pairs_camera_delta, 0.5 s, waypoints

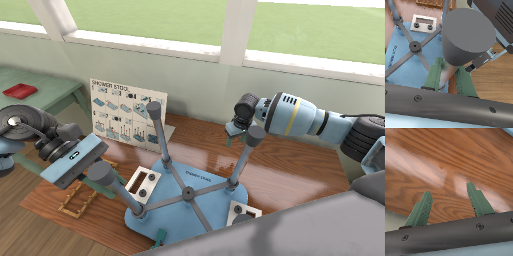R 193 64 674, 2 67 74, -94 26 -21, 60. L -176 135 344, 70 68 23, -45 66 -60, 24. Base. Camera 652, 0 -67 -74

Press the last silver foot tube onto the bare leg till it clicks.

R: position x=+0 y=+1 z=+0 rotation rx=-0.1 ry=+0.0 rz=+0.0 | L: position x=+0 y=-1 z=-1 rotation rx=+0.0 ry=-0.4 rz=+0.3 grip=+26 | base forward=+0 left=+0 turn_left=+0.0
